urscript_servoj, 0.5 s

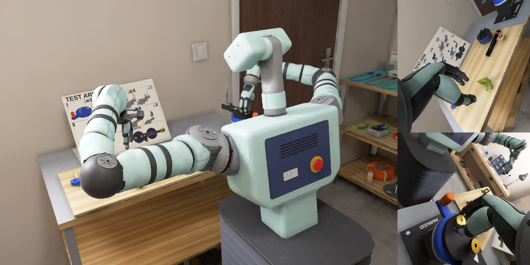R joints 86 72 -60 91 -82 105 74, 483 -216 158, 0 0 -100, -40 92 0, 19, tips 12 24 104, 17 56 105, 3 54 105. L joints 118 134 -84 135 136 -78 24, 341 360 229, 0 0 -100, -91 42 0, 32, tips 12 -17 105, 20 -62 106, 6 -62 105. Torso joints 192. Base. Camera -638 628 692, 80 -43 -41, -49 -87 -5
servoj([1.5008, 1.2575, -1.0512, 1.5922, -1.4339, 1.8334, 1.2886]) # right
rq_move(196) # right
set_thumb([0.012, 0.024, 0.104]) # right
set_index([0.017, 0.056, 0.105]) # right
set_middle([0.003, 0.054, 0.105]) # right
servoj([2.0516, 2.3402, -1.4730, 2.3554, 2.3796, -1.3583, 0.4234]) # left
rq_move(152) # left
set_thumb([0.012, -0.017, 0.105]) # left
set_index([0.020, -0.062, 0.106]) # left
set_middle([0.006, -0.062, 0.105]) # left
set_torso([0.192])
set_base([0.000, 0.000, 0.0000])

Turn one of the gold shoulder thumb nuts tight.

servoj([1.8484, 1.0304, -1.5093, 1.3631, -1.7568, 2.4766, -0.0067]) # right
rq_move(168) # right
set_thumb([0.012, 0.020, 0.104]) # right
set_index([0.017, 0.060, 0.105]) # right
set_middle([0.003, 0.059, 0.105]) # right
rq_move(151) # left
set_thumb([0.012, -0.016, 0.105]) # left
set_middle([0.005, -0.062, 0.105]) # left
